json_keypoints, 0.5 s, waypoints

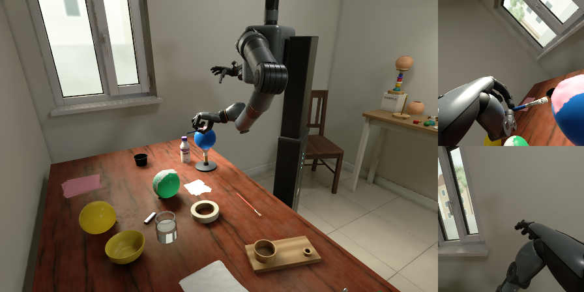R 533 -317 402, 67 48 -56, 72 -61 34, 96, tips 17 -36 107, 32 130 106, 6 131 107, -20 131 104. L 273 312 251, 50 31 -81, -75 -32 -58, 0, tips 16 -37 107, 24 -52 109, 6 -45 63, -14 -43 56. Base. Camera -357 1213 648, 45 -80 -40, -87 -49 -1
{"right": {"points": [452.2, -374.0, 469.9, 491.7, -281.5, 382.4, 574.7, -352.3, 421.9], "thumb": [16.6, -36.2, 106.7], "index": [31.8, 129.8, 106.5], "middle": [5.6, 131.0, 107.0], "ring": [-20.5, 130.6, 103.7]}, "left": {"points": [213.0, 274.6, 348.4, 265.1, 308.8, 245.3, 280.0, 315.3, 257.0], "thumb": [16.1, -36.9, 107.0], "index": [24.4, -52.1, 108.7], "middle": [5.6, -44.5, 63.5], "ring": [-13.6, -43.2, 56.1]}, "base": [0.0, 0.0, 0.000]}

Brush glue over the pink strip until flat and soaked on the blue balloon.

{"right": {"points": [452.2, -374.8, 469.7, 491.7, -282.3, 382.3, 574.6, -353.1, 421.8], "thumb": [16.2, -37.1, 105.1], "index": [31.7, 129.4, 106.6], "middle": [5.6, 131.0, 106.9], "ring": [-20.1, 131.4, 103.6]}, "left": {"points": [214.4, 208.3, 348.8, 265.7, 273.6, 261.6, 280.7, 276.5, 274.9], "thumb": [17.0, -39.9, 105.9], "index": [23.4, -47.6, 105.7], "middle": [5.6, -44.6, 63.4], "ring": [-13.5, -43.2, 56.5]}}
